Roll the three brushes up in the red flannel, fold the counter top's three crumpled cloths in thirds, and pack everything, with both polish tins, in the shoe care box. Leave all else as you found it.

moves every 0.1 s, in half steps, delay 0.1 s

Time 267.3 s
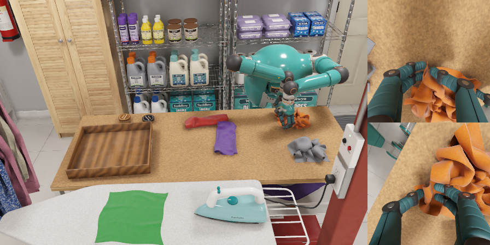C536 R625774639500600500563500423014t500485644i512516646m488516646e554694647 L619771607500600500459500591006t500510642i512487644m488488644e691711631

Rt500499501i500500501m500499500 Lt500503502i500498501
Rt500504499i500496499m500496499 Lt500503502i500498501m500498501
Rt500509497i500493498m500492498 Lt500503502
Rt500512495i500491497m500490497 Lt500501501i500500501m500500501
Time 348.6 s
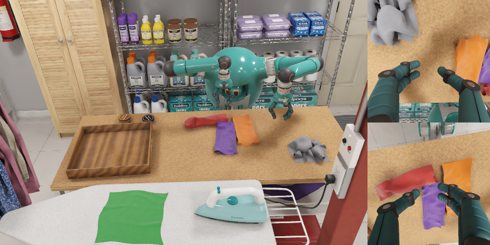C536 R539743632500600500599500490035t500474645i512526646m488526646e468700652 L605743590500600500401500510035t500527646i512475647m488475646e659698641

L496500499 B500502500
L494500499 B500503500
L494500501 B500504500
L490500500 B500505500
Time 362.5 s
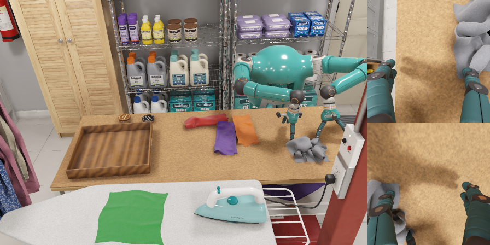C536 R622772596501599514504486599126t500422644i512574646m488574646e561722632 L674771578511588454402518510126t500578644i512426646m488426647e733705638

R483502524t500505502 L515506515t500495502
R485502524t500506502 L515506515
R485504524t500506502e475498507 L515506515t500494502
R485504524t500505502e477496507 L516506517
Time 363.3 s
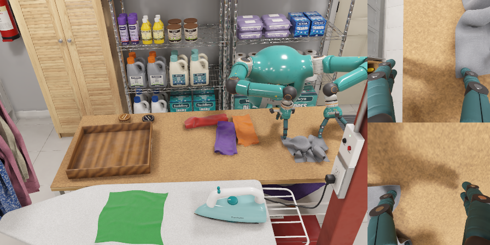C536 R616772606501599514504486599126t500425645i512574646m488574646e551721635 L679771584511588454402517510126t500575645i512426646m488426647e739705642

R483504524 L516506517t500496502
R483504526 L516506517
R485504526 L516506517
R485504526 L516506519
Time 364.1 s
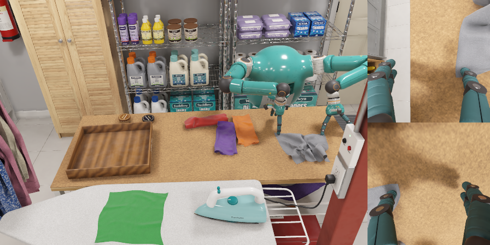C536 R611772613501599514504486599126t500425645i512574646m488574646e543721638 L684771589511588454402517510126t500575646i512426646m488426647e744705646

R498504502
R497504505 L505506503t500497501
R492504512 L510506510505502495500
R488504521 L516506517
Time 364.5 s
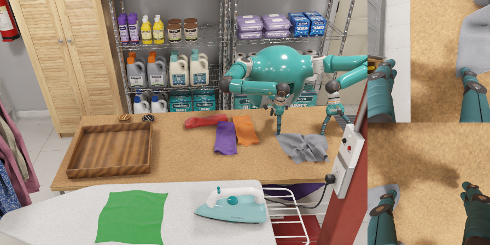C536 R611772614501599514504486599126t500425645i512574646m488574646e542721638 L684771589511588455402517510126t500575646i512426646m488426647e745705647

R487504525 L517506521505500497500
R487504527 L517506523507500496500e509490512
R487504527 L515506523507500494500e506492509
R490504529t500505502 L514504526505500495500t500497501
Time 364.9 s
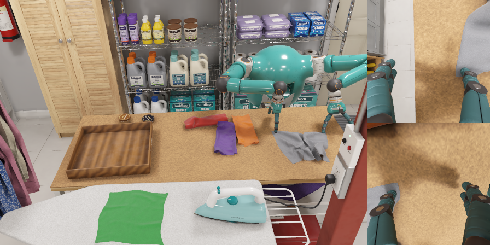C536 R608772620501599514504486599126t500425645i512574646m488574646e538721640 L688771594512590458402518510126t500575646i512426646m488426647e747704650

R494504528e487494507 L512506528507500496500
R496502529 L512506528507502496500
R498502531 L510504529507502494500
R500504531 L506504529509500494500
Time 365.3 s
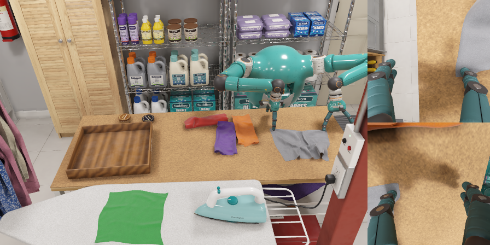C536 R607772625501599514504486599126t500425646i512574646m488574646e536720642 L689771599512591461402518510126t500574646i512426646m488426647e749704652

R500504531 L505506532509500496500t500498501
R501504533 L505506534509500496500t500499500
R501504535 L507504535509500496500
R501502536 L505504534509500496500
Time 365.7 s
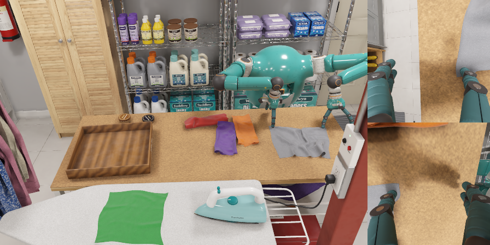C536 R608772633501599514504486599126t500425646i512574646m488574646e534719643 L690771606513593467402517510126t500574646i512426646m488426647e751703654

R501502536 L505504536509500496500
R503504536t500504502 L505504536511500496500t500500501
R503504536 L506504538511500496500
R504502538e500494502 L506504538509500496500
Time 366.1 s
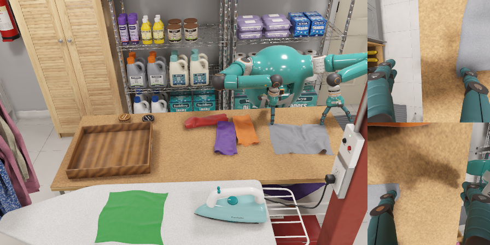C536 R608772639501599515504485599126t500424645i512574646m488574646e534719643 L691771613514595473402518510126t500575646i512426646m488426647e752703655

R502502540e499488504 L506504540509500496500
R502504540t500506502e500494502 L505504542509500496500t500499500e504494507
R502504540502500502500 L505504544509500496500e502490508
R504504538 L504504540509502496500
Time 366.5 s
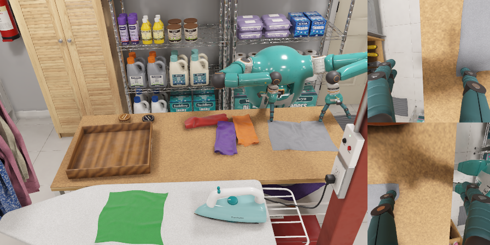C536 R609772648500599514504486599126t500425646i512574646m488574646e533717644 L692771622515596479402518510126t500575646i512426646m488426647e753702657

R503502526 L503504526
hold
hold
hold
hold
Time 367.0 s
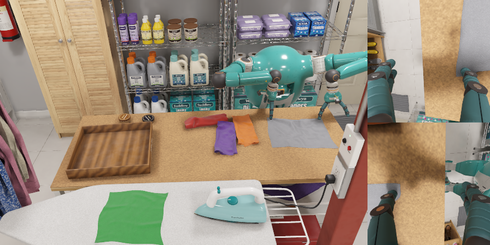C536 R609772650500599514504486599126t500426646i512574646m488574646e534717644 L692771624516597480402518510126t500575645i512426646m488426647e754702658

R495504503 L505504503
R490504502 L507504503
R486502503t500503501 L507504503t500499500
R486504503 L506504501
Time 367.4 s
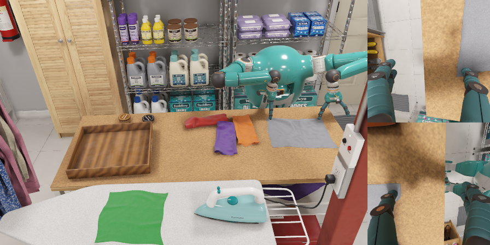C536 R607772650500599514504486599126t500427646i512574646m488574646e532717645 L693771624515597480402518511126t500577644i512426646m488426647e754703659

R486504503 L508504500t500497501
R486504503 L508502500
R486504503t500501500 L508502500t500495502
R486504503 L506502501
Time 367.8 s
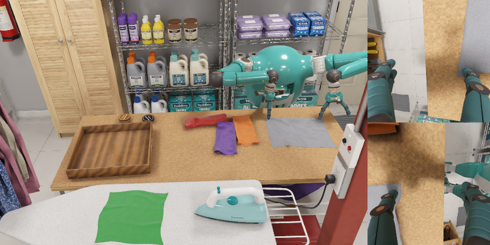C536 R605772651501599514503486599126t500427646i512574646m488574646e530717646 L695771624515597480402518511126t500578644i512426646m488426647e755703660

Rt500500501 Lt500494503
hold
Rt500500501 Lt500493503
Lt500493503
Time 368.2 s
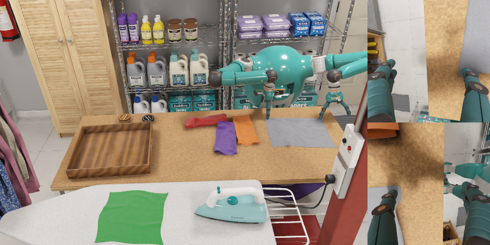C536 R605772651501599514503486599126t500426647i512574646m488574646e529717647 L695771624515597480402518511126t500577645i512426646m488426647e756703660

Rt500499499 L504504499t500493503
Lt500493503
L502504500
R502502500t500499499 L498502500t500492503
R506500499t500503499i500495500m500495500 L494498501t500491502i500505500m500504500
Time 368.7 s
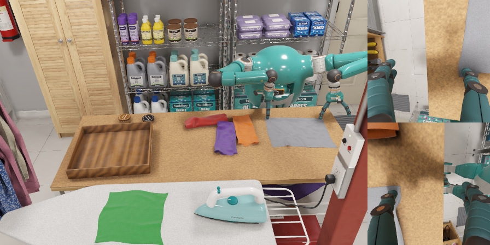C536 R605772651500599514504486599126t500426646i512574646m488574646e529717647 L694771624515597480402518511126t500576645i512426646m488426647e756703660

R507490496t500512500i500488500m500488500 L494490499t500487500i500512500m500512500
R505478495i500488500m500488500 L497480496i500512500
R505470493t500511500i500489500m500489500 L496472493t500492499i500511500m500510500
R505470493500502500500t500507500i500489500m500489500 L496470491t500494499i500511499m500510499
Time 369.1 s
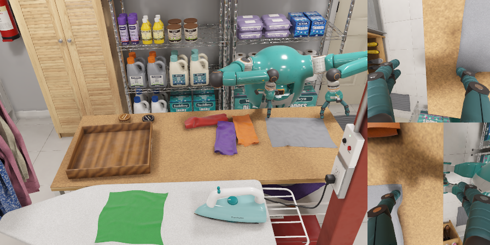C536 R606768650500599515504485599107t500437646i512561647m488561647e531715646 L694767624516597481402519511107t500563646i512439647m488438647e754702659

R507476492498512500500t500506500i500489500m500488500 L493474487502498502500t500495500i500511500m500511500
R511482492496522501500t500505500i500489500m500489500 L490482484505498503500t500494500i500512500m500511500
R516486488495528503500t500506500i500489500m500489500 L485486479505500503500t500494500i500513500m500512500
R520486488495530503500t500507500i500489500m500488500e517480494 L480488474503500504500t500493500i500512500m500511500
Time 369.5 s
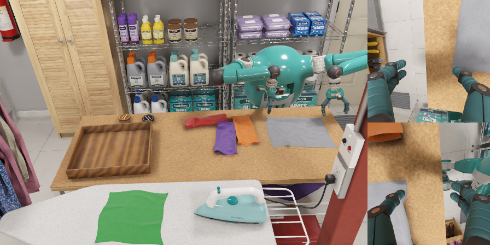C536 R608763648501599513518487597087t500444646i512549647m488548647e533712646 L691763620515597483402517511087t500556646i512452647m488450647e752700658

R521486485495528503500t500508500i500488500m500488500e519478494 L475488468503500505500t500492500i500512500m500511500
R526488486494528501500t500509500i500488500m500488500e523478493 L471490467505500505500t500492500i500512500m500512500
R529490484494530501500t500509500i500488500m500488500e527482490 L468490464505500503500t500491500i500512500m500512500
R531490483494528501500t500509500i500489500m500494500 L465492460503500504500t500491500i500505500m500512500
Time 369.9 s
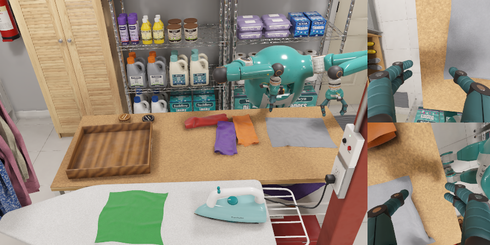C536 R613761645502600509537491592067t500453646i512537647m488536647e538708644 L686761614512598486402514511068t500548646i512464647m488462647e746699652

R531492483495528503500t500508500i500495500m500495500 L465492458503498505500t500491500i500505500m500505500
R533492483495528503500t500511500i500496500m500496500 L463492461503498505500t500489500i500504500m500505500e461492471
R533492483494528501500t500512500 L463494461503500504500t500488500e459492472
R533494483492528502500t500503499i500496499m500496499 L463496461503500504500t500497499m500504499e459496472
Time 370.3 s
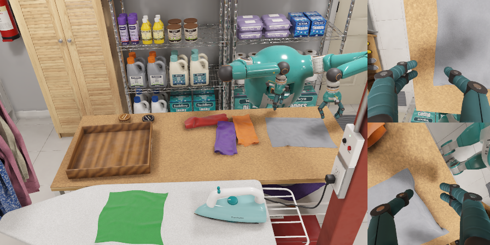C536 R620759641501600505556496583049t500464646i512529647m488530647e545705641 L678759606509599489401510511049t500537646i512471647m488470647e738697645

R531498481495530503500t500509498i500491498m500491498 L464498463505500505500t500491498i500509498m500509498
R531498481495530503500t500503500i500499500m500499500 L466498464t500497500i500502500m500502500
R529500482496530501500t500503500i500502500m500502500 L468500466503500504500t500491499i500505499m500505499
R529500482498530498500m500504501 L469500468503500504500t500500501i500496501m500496501
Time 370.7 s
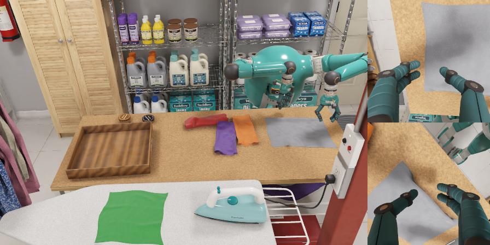C536 R627758637499600501573500568036t500471645i512524646m488524646e553702639 L670758597506599492401507511036t500529645i512476646m488476646e730698639

R529500482500532500500 L469500468
R529500482500532500500 L469500468502500502500
R529500482500532500500 L467502468503500504500
R529502482500532500500e528492496 L467502468
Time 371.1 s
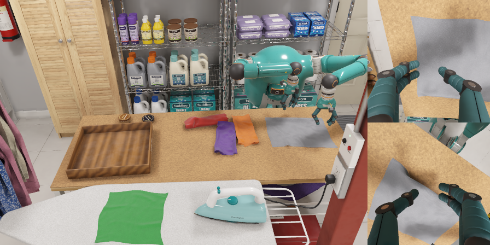C536 R634758633499600501589500546040t500471645i512528646m488528647e559702637 L662758590504600495401505511039t500529646i512473647m488473647e722700635

R528502480498532500500e526488499 L467502470502500502500
R528502480498534500500 L467502470502500502500
R528504480500534498500 L465502469503500504500
R530504479500532498500 L465504469
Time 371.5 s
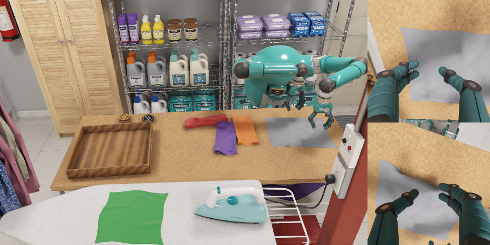C536 R641759628500600500598500522040t500471645i512528646m488528647e566700637 L654759583502600498401503511039t500529646i512473647m488473647e712702631

R530504479500532500500 L467506470500500502500
R530506479500532500500 L467506470502500502500
R528508478498532500500 L465506470503500504500
R526508478498530500500 L466508472
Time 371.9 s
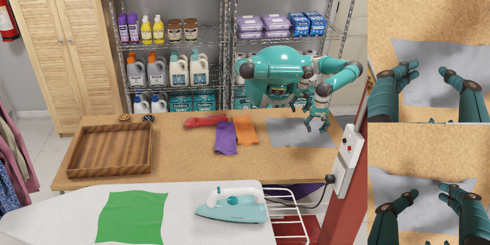C536 R647760624500600500600500497040t500471645i512528646m488528647e573701636 L647760576501600500401501511039t500529646i512472647m488473647e701705627

R518504488500518500500 L480504482
L493500495
hold
L500500500
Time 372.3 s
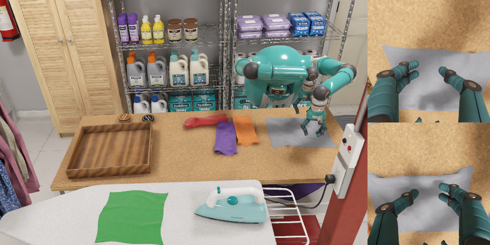C536 R649761622499600500599501489040t500471645i512528646m488528647e576701635 L644761574500600500401500511039t500529646i512472647m488473647e698706627

hold
R502500500 L502500500 B500499500
R506500499 L506500501 B500498499
R510500500e513496501 L510500500 B500496499
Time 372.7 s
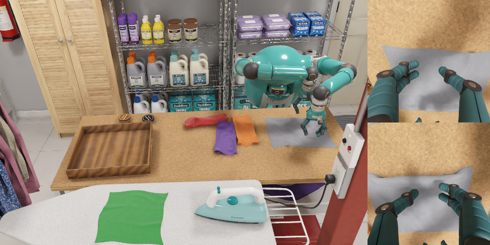C536 R650761622500600500599500489040t500471645i512528646m488528647e576701636 L644761574500600500401500511039t500529646i512472647m488473647e698706627

R513500501e515492503 L514500499500498500500 B501494499
R516500501 L518500500 B501492499
R520500500 L520500500 B501491498
R523500501 L525500501 B500490498
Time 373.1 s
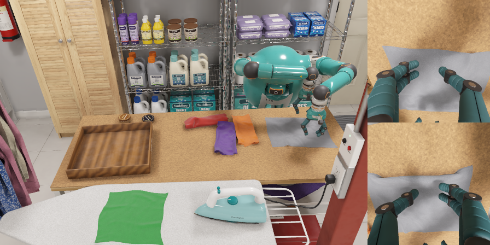C536 R649761622499600500599501489040t500471645i512528646m488528647e576701636 L644761574500600500401500511039t500529646i512472647m488473647e698706627

R525500501 L529500500 B500489498
R529500500500498500500 L529500502e524492505 B501488497
R531500500 L533500501502498500500 B501487497
R533500499 L535500501 B501485497
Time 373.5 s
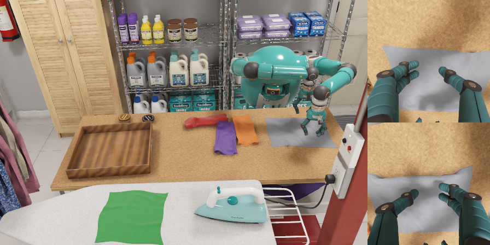C536 R650761622499600500599501489040t500471645i512528646m488528647e576701637 L644760574500600499401500512039t500529646i512472647m488473647e697705627

R535500501500498500500 L537502500500498500500 B501484497
R535500501 L537498500 B501484497
R535500501 L539500500 B501484497
R537500500 L539500502500498500500 B501484496
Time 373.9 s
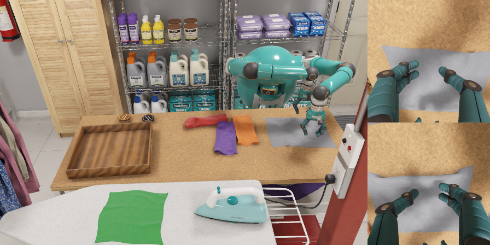C536 R649761622499600501599501489040t500471645i512528646m488528647e576702638 L644761574500600500401500511039t500529646i512472647m488473647e696705628

R539500500500498498500 L539500502 B501484496
R537500500 L539500500 B501484497
R537500500 L539500500 B501484497
R535500501500498500500e539498512 L537500500502498500500 B501485497
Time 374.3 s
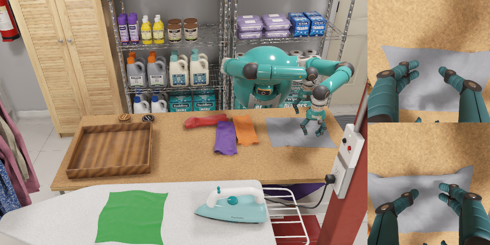C536 R649761622500600500599500489040t500471645i512528646m488528647e576704640 L644760574500600499401500512039t500529646i512472647m488473647e694705630

R533500501 L535500501 B501485497
R531500502 L535502501500498500500 B501486497
R529500502 L531502502 B501487497
R527500501 L529500500 B501488497
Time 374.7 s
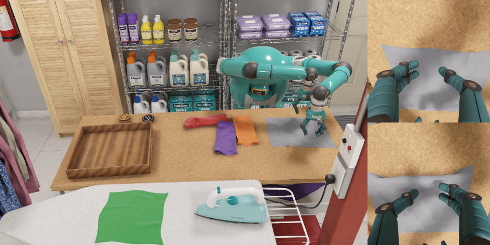C536 R649761622500600501599500489040t500471645i512528646m488528647e577704643 L644761574500600500401500511039t500529646i512472647m488473647e693705631

R525500501500498500500 L527498501 B501489498
R522500499 L523500501 B501491498
R518500500 L518500500500498500500 B500492498
R516500501 L516500499 B500494499
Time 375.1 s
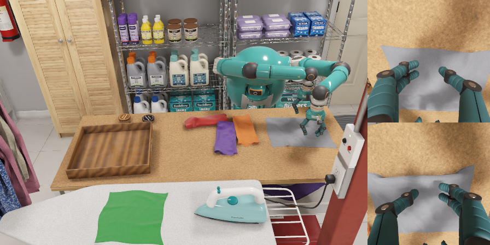C536 R648761622500600501599500489040t500471645i512528646m488528647e577706645 L643761574500600500401500511039t500529646i512472647m488473647e691705632

R511500502 L510500500 B500495499
R506500499 L506500501
R504500497 L504500499 B500499500
hold
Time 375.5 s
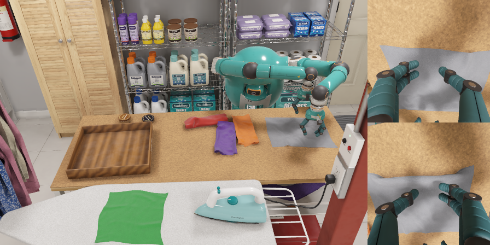C536 R649761622500600501599500489040t500471645i512528646m488528647e578706646 L643761574500600500401500511039t500529646i512472647m488473647e690705632

hold
hold
R507514494500500498500 L508516500
R516528490 L517532503500500498500
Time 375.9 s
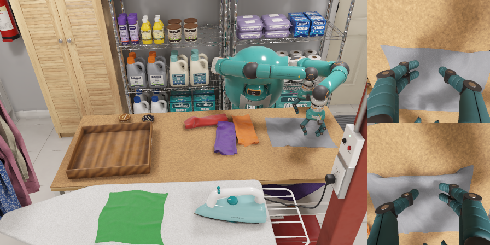C536 R649762621500600500599500489040t500471645i512528646m488528647e578707646 L644762574500600500401500511039t500529646i512472647m488473647e691706632

R520534490500500498500 L521538504
R516530490499500496500 L517532503500500498500
R511526494499500496500 L513528501
R507522494499500496500 L508524500500500498500
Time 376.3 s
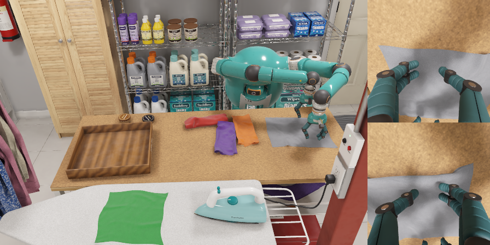C536 R653768620502600500599498489040t500471645i512528646m488528647e581712647 L648768575501600500401501511039t500529646i512472647m488473647e694709633

R505522497 L504520501
R502520500 L502518500
R500518500 L502516500
R500516500 L500514500
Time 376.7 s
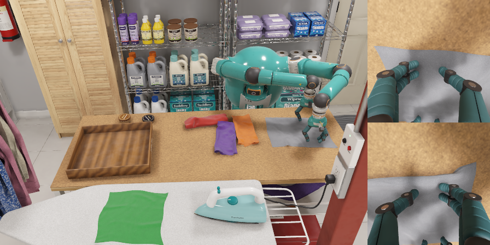C536 R654772619504600500599496489040t500471645i512528646m488528647e581714646 L649773575502600499401502511039t500529646i512472647m488473647e695710633

R500514500 L500512500
R500512500 L500510500
hold
L502510500502500498500
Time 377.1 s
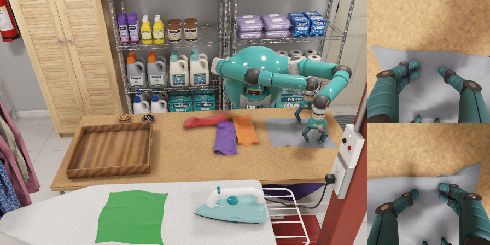C536 R653774619503600500599497489039t500471645i512528646m488528647e581715646 L648774575501600499401501511038t500528645i512472647m488472647e695711633

Rt500501500i500499500m500498500 Lt500499500i500502500m500502500
Rt500507499i500495499m500494499 Lt500495499i500505499m500505499
Rt500512497i500491498m500490497 Lt500491498i500507498m500507498
Rt500513497i500490498m500490497 Li500507498m500507498
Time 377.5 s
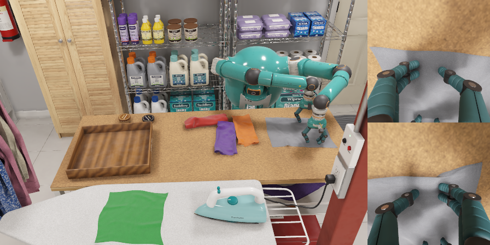C536 R653774619503600500599497489032t500474644i512524646m488523646e581715646 L648774575501600499401502511033t500526645i512476646m488476646e695711633

Rt500516495i500489497m500489497 Lt500487497i500509498m500509498
Rt500511498i500492499 Lt500488497i500508499m500508499
Rt500504500i500496500m500496500 Lt500491498i500505499m500505499
Rt500499502i500499501m500499501 Lt500496500i500502500m500502500
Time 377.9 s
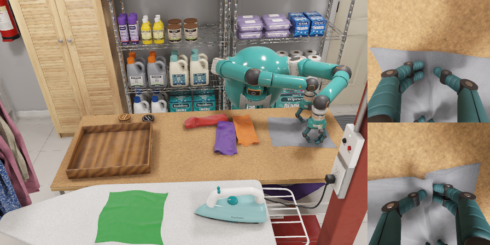C536 R654775619504600500599496489009t500488641i512515644m488513643e581716645 L649775575502600500401502511013t500514642i512484644m488485644e695711633

Rt500496502i500501501m500501502 Lt500501502i500500501m500500501
Rt500496502i500501501 Lm500499501
Rt500494503i500503502m500504502 Lt500505502i500498501m500497501
Rt500492503i500505502m500507502 Lt500507503i500495502m500495502
Rt500491503i500506502m500507502 Lt500508503m500494502
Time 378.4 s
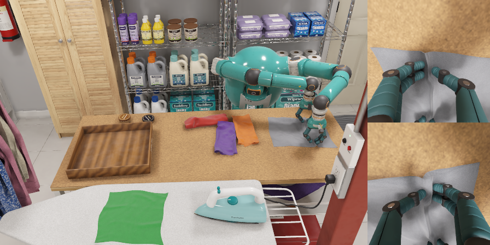C536 R654775619504600500599496489015t500484644i512517646m488517645e581715645 L649774575502600499401502511014t500515643i512483645m488483645e695711633

Rt500491502i500506501m500507501 Lt500510503i500494502m500494502
Rt500491502i500505501m500506501 Lt500510503i500494502m500494502
Rt500494503i500502501m500503501 Lt500508503i500496502m500497502
Rt500499501i500499500m500499500 Lt500506502i500498501m500498501
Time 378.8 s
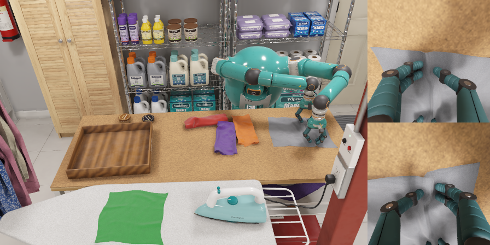C536 R654774619504600500599496489023t500481644i512521647m488521646e581715646 L649774575502600499401502511020t500518644i512481646m488481646e695711633

Rt500504500i500495499m500495499 Lt500500501i500502500m500502500
Rt500508498i500492498m500492498 Lt500497500i500503499m500503499
Rt500512495i500488496m500488496 Lt500494498i500506498m500506498
R502506500t500512495m500490497 Lt500490496i500509497m500509497
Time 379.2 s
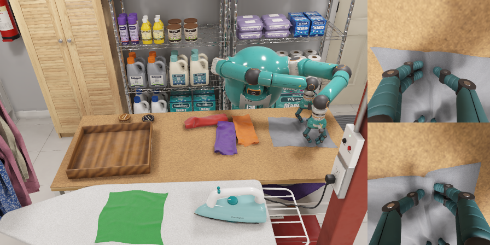C536 R653775619503600500599497489006t500489642i512512644m488513644e581715646 L648774575502600500401502511014t500516644i512484645m488484645e695711633

Rt500512495i500490497m500490497 L502508500t500485494i500513496m500513496
R500502500t500507498m500494499 Lt500485494i500511496m500511496
Rt500504500i500496500 Li500509497m500509497
Rt500506498i500494499m500494499 Lt500492498i500509498m500507498
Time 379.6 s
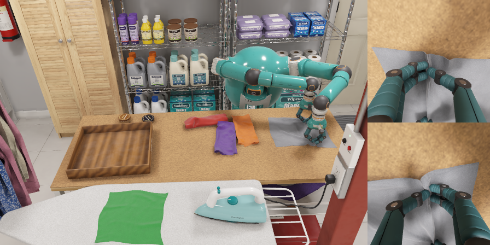C536 R654775619504600500599496489000t500493641i512509644m488509644e581716645 L649775575502600500401502511000t500505640i512491643m488492643e695711633

Lt500494498i500508498m500506498
Rt500510496i500491497m500491497 Lt500491496i500511497m500509497
Lt500490495
Rt500513493i500488495m500488495 Lt500489495i500512496m500510496
Rt500514493i500487495m500487495 Lt500488494i500512495m500510496
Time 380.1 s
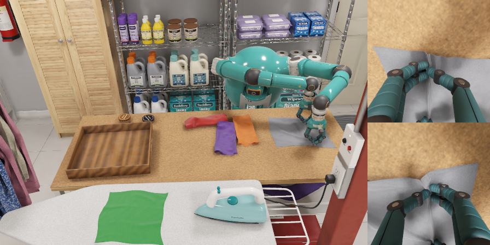C536 R654775619504600500599496489000t500494642i512509645m488509645e581715645 L649775575503600499401503511000t500504641i512492644m488493644e695711633

Li500513495m500511496
L498506500t500488494
Rt500515492i500486494m500486494
Lm500511495
Lt500487493i500514494
Lm500512494
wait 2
R498488500 L498490500m500512495
R496470501 L496472501
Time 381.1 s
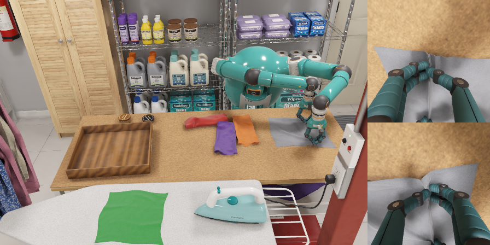C536 R653773619504600500599496489000t500494642i512508645m488509645e581715645 L648773575503600500401503511000t500503641i512493644m488494644e695711633

R496460501e499472506 L496460499
R496460503 L494460499500500498500m500512494
R490460502500500498500 L488462500499500496500
R482462502499500496500 L482462502499500496500
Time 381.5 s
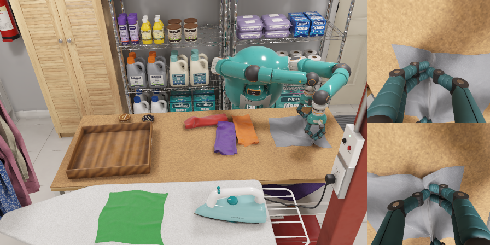C536 R652765620504600500599496489000t500494642i512508645m488509645e579710646 L647765575504600499401504511000t500504641i512493644m488494644e693707633

R474464503499500496500 L476464503501500496500
R470466504499500496500 L470466502501500494500
R468470503500500492500 L468468503498500490500e464476493
R466472503500500488500 L464470503498500488500
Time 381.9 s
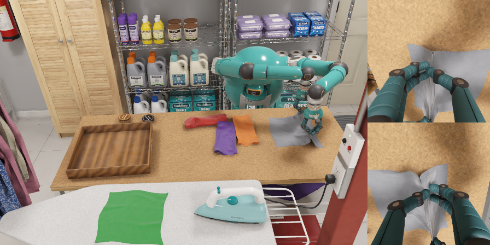C536 R646758620509600499599491489000t500494642i512508645m488509645e569705643 L641758575509600499401509511000t500504641i512493644m488494644e686703631

R460476504499500486500 L462476504499500486500
R458482505499500486500e426484487 L460482504499500486500
R456488505499500486500 L456488503499500486500
R457490507500500488500 L454492506499500486500
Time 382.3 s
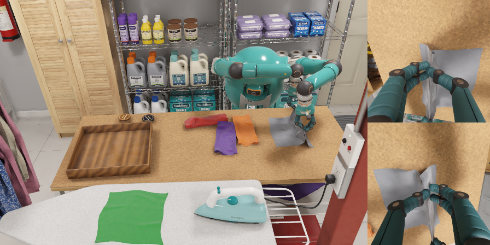C536 R636753621520598498597480489000t500494642i512508645m488509645e553702640 L631753577520598498403520511000t500504642i512493644m488494644e676700629

R454494506500500488500 L454494506497500486500
R452498506499500486500 L454496504497500486500
R452502506499500486500 L452502504499500486500
R452508506499500484500 L452508504499500486500t500486492
